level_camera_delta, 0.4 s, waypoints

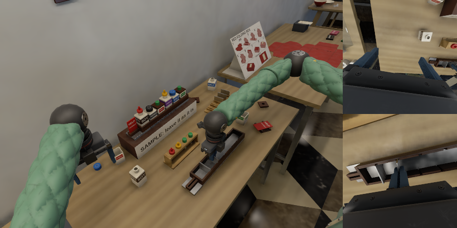R 114 749 584, -1 100 1, 68 0 73, 3. L -291 541 400, 0 100 0, 79 0 61, 110. Camera 807, -6 64 77, 100 9 0

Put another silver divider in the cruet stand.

R500511501500500500497 L500500499500500500500
